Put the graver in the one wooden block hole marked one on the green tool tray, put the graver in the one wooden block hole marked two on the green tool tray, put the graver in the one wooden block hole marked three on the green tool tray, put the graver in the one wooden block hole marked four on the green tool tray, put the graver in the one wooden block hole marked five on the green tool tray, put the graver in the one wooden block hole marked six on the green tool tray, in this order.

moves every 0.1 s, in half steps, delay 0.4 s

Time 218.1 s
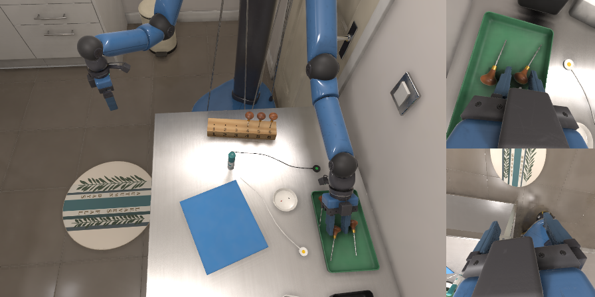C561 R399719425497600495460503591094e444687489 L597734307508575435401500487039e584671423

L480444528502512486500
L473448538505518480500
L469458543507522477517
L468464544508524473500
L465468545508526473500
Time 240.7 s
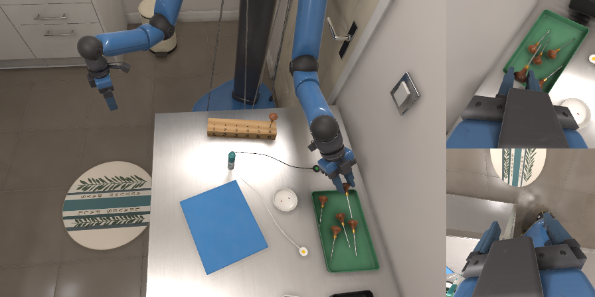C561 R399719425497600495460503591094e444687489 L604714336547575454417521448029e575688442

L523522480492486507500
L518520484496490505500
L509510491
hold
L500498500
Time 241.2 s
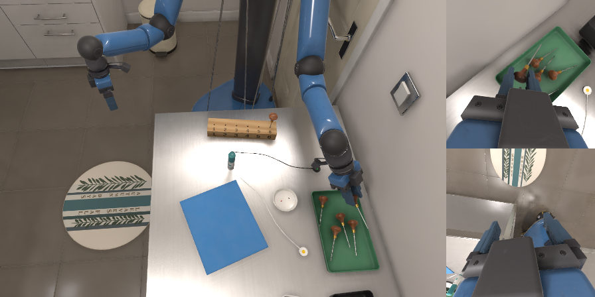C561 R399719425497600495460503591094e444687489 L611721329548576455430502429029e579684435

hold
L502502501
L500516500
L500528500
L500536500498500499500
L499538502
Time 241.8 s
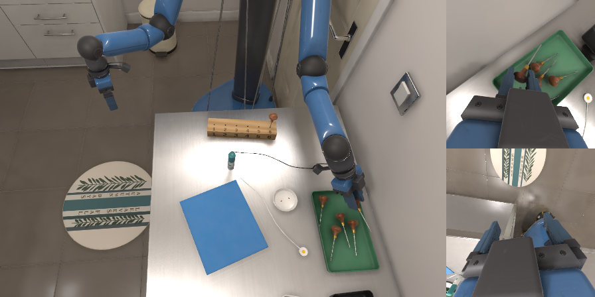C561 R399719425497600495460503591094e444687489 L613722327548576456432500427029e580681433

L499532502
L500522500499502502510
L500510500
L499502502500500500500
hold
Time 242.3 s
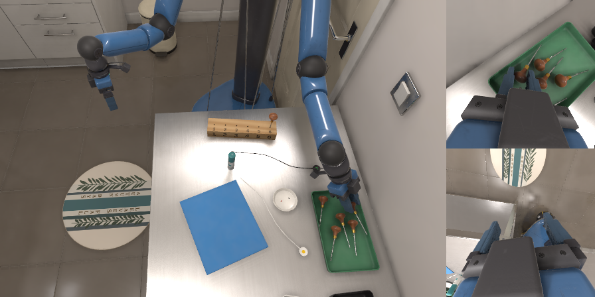C561 R399719425497600495460503591094e444687489 L613731327548575455432500427029e579682433

L500496500
L500482500
L499464502
L493452510503506495500
L484448519505514489500
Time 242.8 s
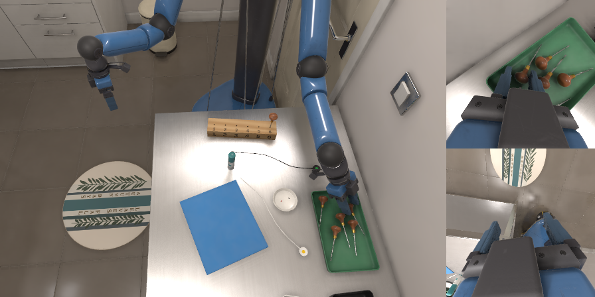C561 R399719425497600495460503591094e444687489 L613733327548575455432500427039e580682433

L479454525507520486500
L478464527509526482518
L476470528509528480500
L473472529510526478500
L473474529510526478500
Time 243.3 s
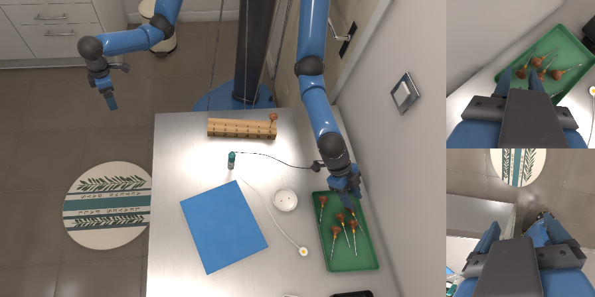C561 R399719425497600495460503591094e444687489 L611722330548574453427505432039e579684436

L472476531512528479500
L473476534513526477500
L471476533510526478500
L471478533510526478500
L470480535513526477500
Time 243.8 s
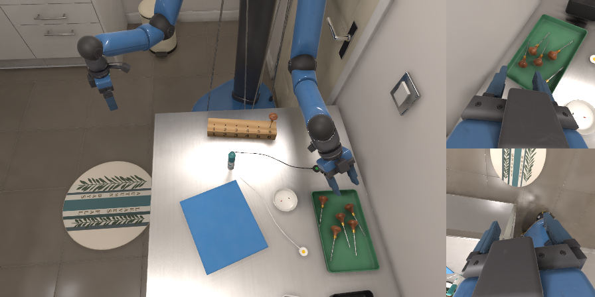C561 R399719425497600495460503591094e444687489 L603714338549569447415526455057e575691446

L470480535513526477500
L470482535513524477500
L470482535513524477500
L470482535513524477500
L471484537515524478500
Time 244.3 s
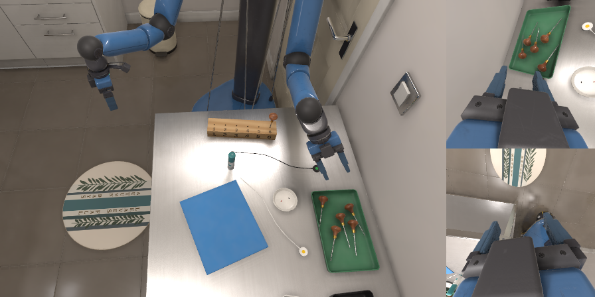C561 R399719425497600495460503591094e444687489 L595708348549565442415549482057e573696456

L469484536515524478500
L469486536515524478500
L469486536515524478500
L469486536517524479500
L469488536517524479500
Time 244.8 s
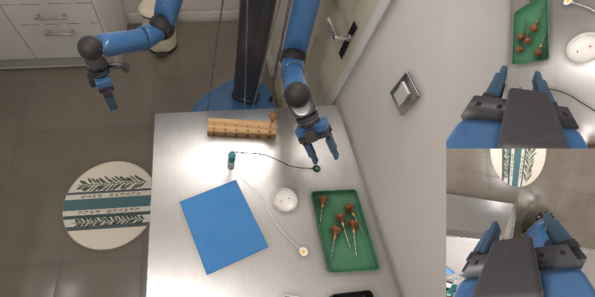C561 R399719425497600495460503591094e444687489 L587703358549562439426567509057e571699465

L469488536517524479500
L469488536517522479500
L469490536517522479500
L469492536519524478500
L469492538519524478500
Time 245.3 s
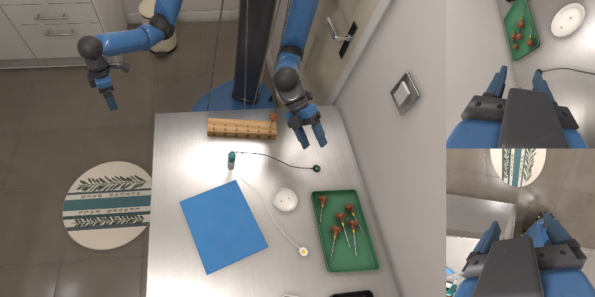C561 R399719425497600495460503591094e444687489 L578700368547562437447577535057e570701472

L469492538518522480500
L469492536518522482500
L469494536518524480500
L470496539518524480500
L470496539518522480500
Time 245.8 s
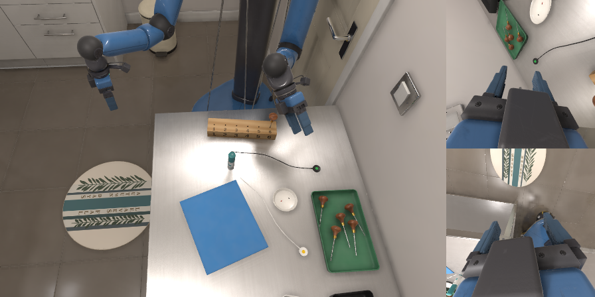C561 R399719425497600495460503591094e444687489 L569697378546563437474577558057e569702477

L469498536520524481500
L469500536520524481500
L470502539518524480500
L470504539518524482500
L471506537519522483500
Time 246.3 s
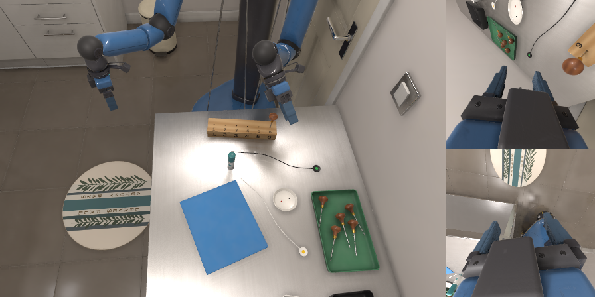C561 R399719425497600495460503591094e444687489 L560695389544565438503568574057e569703481

L473508534517522484500
L474512532513520486500
L475516530512518488500
L478516527508514493500
L483516523504508495500
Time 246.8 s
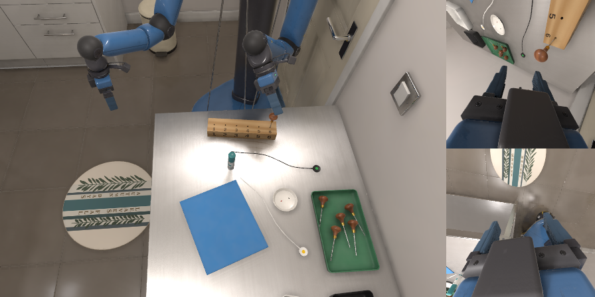C561 R399719425497600495460503591094e444687489 L553696399542568440529552580057e569703484

L490512513503504499500
hold
hold
hold
L506514492
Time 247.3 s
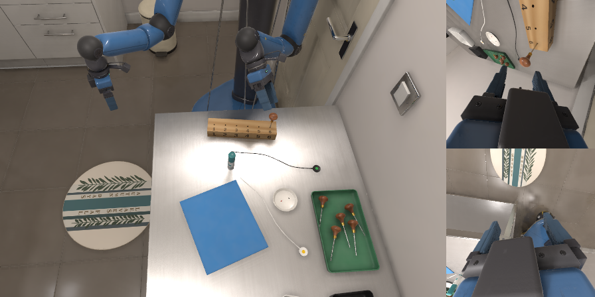C561 R399719425497600495460503591094e444687489 L546700406540569440546541579057e571703488

L511528485
L513536482
L514538480
L512534484
L510524489
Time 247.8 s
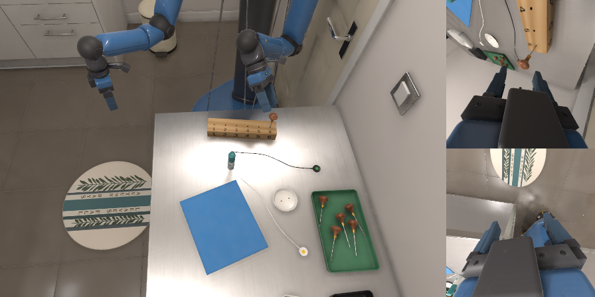C561 R399719425497600495460503591094e444687489 L546702406540570441546541579057e572703488

L504510495
L501502498
hold
L500500500500500500460
L500500500500500500460
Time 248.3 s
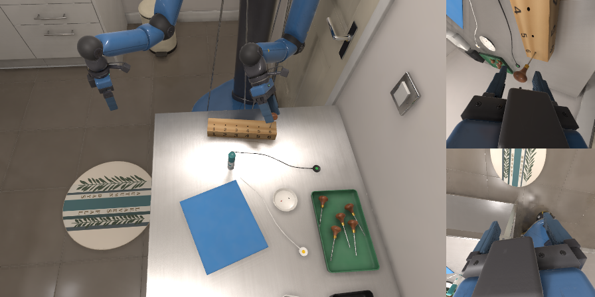C561 R399719425497600495460503591094e444687489 L550712401540570441546541579057e574704491

L500500500500500500460
hold
L500498500500500500460
L500498500500500500470
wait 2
L500490500
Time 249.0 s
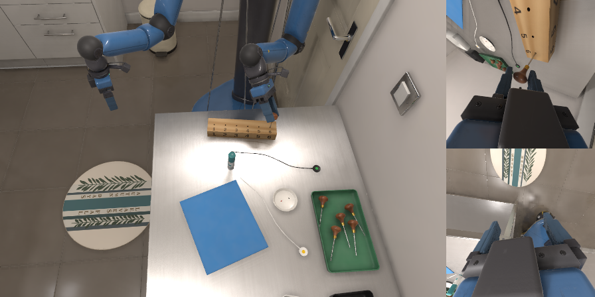C561 R399719425497600495460503591094e444687489 L550712401540570441546541579030e575704491

L500472500
L499452502
L500436500
L509436491498494504500
L521448475497486512500
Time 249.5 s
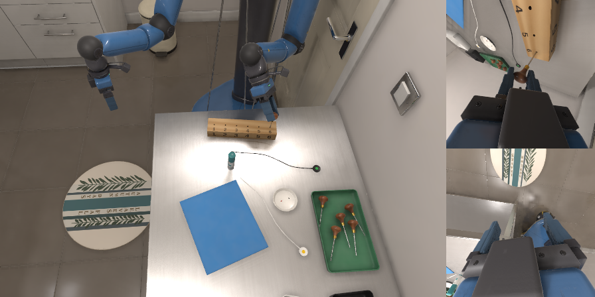C561 R399719425497600495460503591094e444687489 L550710401540570441546541579029e574704491

L529466463493480519500
L533482458492476523500
L533494458491476524500
L532500460491476524500
L532502460489476523500
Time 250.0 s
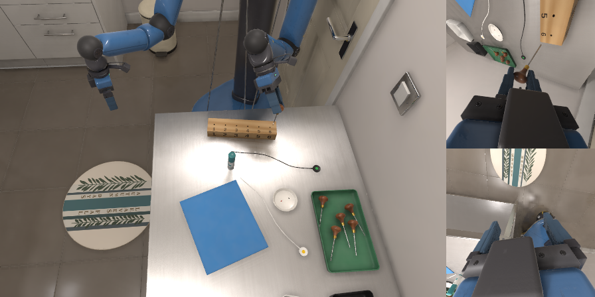C561 R399719425497600495460503591094e444687489 L552695397539572442538545581029e568703483

L532506460489476523500
L530506459491476524500
L530508461491476524500
L531510462489476523500
L531510462489476523500
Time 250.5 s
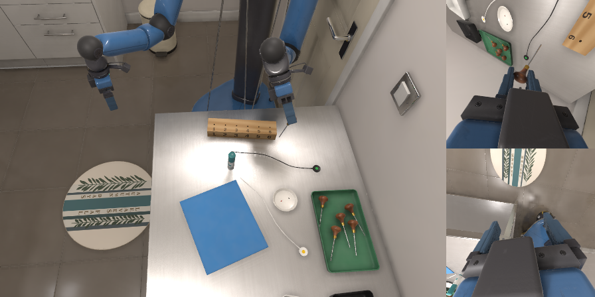C561 R399719425497600495460503591094e444687489 L562695386535575444507558582029e567702475

L531510464490476526500
L531512464490478526500
L530514461491478524500
L530514461491476524500
L531514464491476524500
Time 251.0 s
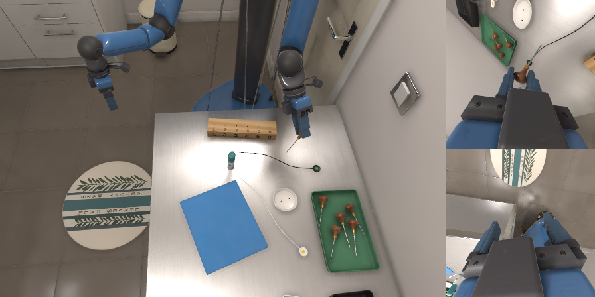C561 R399719425497600495460503591094e444687489 L570698375530578445474563573029e569700469

L530514465491478524500
L528514465491478524500
L528516465490476526500
L530516465490476526500
L531516464491478524500
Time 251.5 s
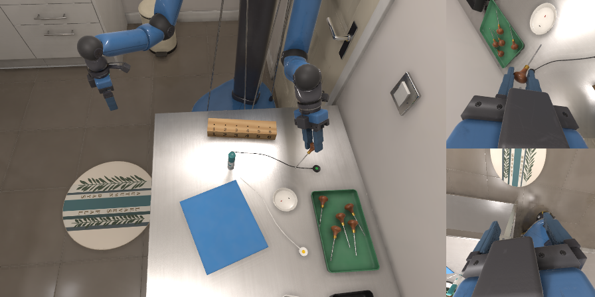C561 R399719425497600495460503591094e444687489 L578701365524579444446559560029e572699464

L528518465491478524500
L527520466490478526500
L527518466492478527500
L529520467492478525500
L529522467492478525500
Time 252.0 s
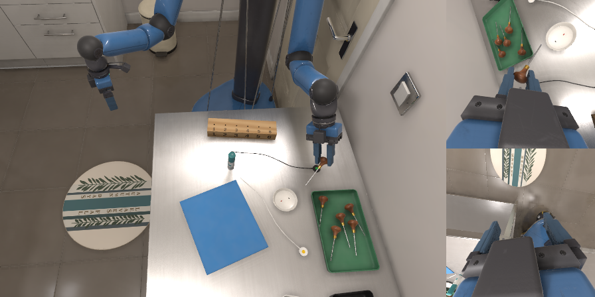C561 R399719425497600495460503591094e444687489 L587707354517579441420546539029e576698460

L527522466492478527500
L526522468492478527500
L525522470492480525500
L522522473493482523500
L521522475495484520500
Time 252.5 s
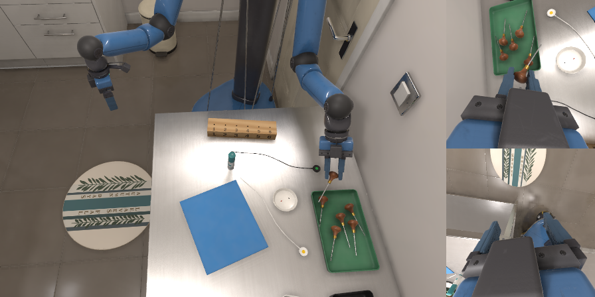C561 R399719425497600495460503591094e444687489 L594712345511578438406528519029e580696455

L519520478498488514500
L518520482498492510500
L510516487499494506500
L505506494
hold
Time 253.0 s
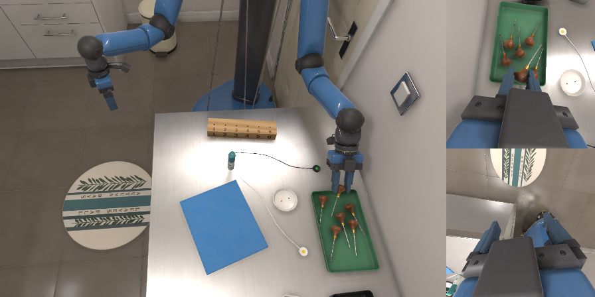C561 R399719425497600495460503591094e444687489 L601719336504576435400504498029e583693451

hold
hold
L499516502498502499500
L499532502
L499540502
L499540502
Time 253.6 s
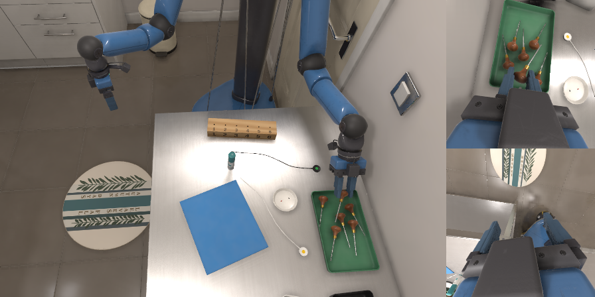C561 R399719425497600495460503591094e444687489 L603722334504576435400500494029e585692449

L497532501
L497522501500500500510
L499512502
hold
hold
